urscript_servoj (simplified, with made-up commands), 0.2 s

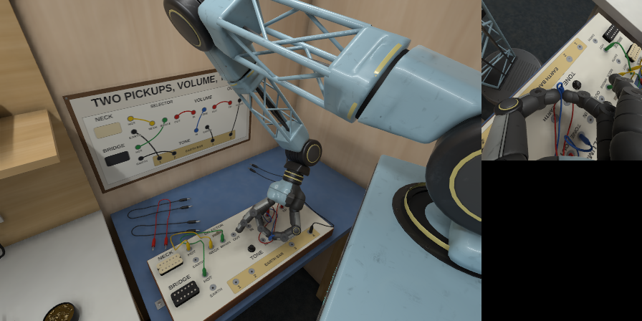R joints 7 75 -36 127 -96 -70 42, 367 -124 86, -1 63 -78, 95 25 20, 2, tips 0 -15 159, 30 94 176, 0 11 162, -30 95 176. Torso joints 784. Base. Camera 182 341 724, 44 -68 -59, -84 -55 2
servoj([0.1247, 1.3018, -0.6282, 2.2118, -1.6785, -1.2154, 0.7382])
rq_move(251)
set_thumb([0.000, -0.015, 0.159])
set_index([0.030, 0.094, 0.176])
set_middle([0.000, 0.011, 0.162])
set_ring([-0.030, 0.095, 0.176])
set_torso([0.784])
set_base([0.000, 0.000, 0.0000])

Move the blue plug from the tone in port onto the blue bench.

servoj([0.1040, 1.2904, -0.6007, 2.3000, -1.5213, -1.1457, 0.6078])
rq_move(255)
set_thumb([0.000, -0.001, 0.150])
set_index([0.030, 0.095, 0.176])
set_middle([0.000, -0.012, 0.147])
